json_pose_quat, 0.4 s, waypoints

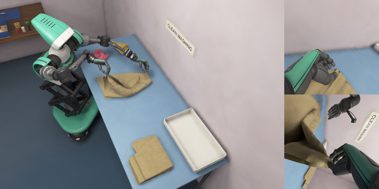R 484 -24 1056, 62 -63 -47, 71 70 0, 0, tips 18 46 121, 22 62 126, 4 59 126, -12 53 122, -27 55 110. L 740 243 928, 49 -47 -73, -68 -73 1, 17, tips 15 -31 124, 22 -63 126, 4 -62 125, -12 -63 122, -28 -65 109. Base. Camera 1150 -1123 2320, -19 60 -77, 94 33 2
{"right": {"position": [0.484, -0.024, 1.056], "rotation": [0.477, 0.331, 0.789, -0.200], "gripper": 0.000, "thumb": [0.018, 0.046, 0.121], "index": [0.022, 0.062, 0.126], "middle": [0.004, 0.059, 0.126], "ring": [-0.012, 0.053, 0.122], "little": [-0.027, 0.055, 0.110]}, "left": {"position": [0.740, 0.243, 0.928], "rotation": [0.140, 0.866, -0.340, 0.340], "gripper": 0.017, "thumb": [0.015, -0.031, 0.124], "index": [0.022, -0.063, 0.126], "middle": [0.004, -0.062, 0.125], "ring": [-0.012, -0.063, 0.122], "little": [-0.028, -0.065, 0.109]}, "base": [0.000, 0.000, 0.000]}

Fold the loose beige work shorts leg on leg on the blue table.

{"right": {"position": [0.484, -0.024, 1.057], "thumb": [0.020, 0.070, 0.108], "index": [0.020, 0.039, 0.117], "middle": [0.004, 0.050, 0.121], "ring": [-0.012, 0.054, 0.122]}, "left": {"position": [0.719, 0.241, 0.917], "rotation": [0.095, 0.904, -0.350, 0.227], "gripper": 0.025, "thumb": [0.016, -0.029, 0.124], "index": [0.021, -0.065, 0.125], "middle": [0.005, -0.065, 0.126], "ring": [-0.012, -0.066, 0.121], "little": [-0.028, -0.068, 0.108]}}
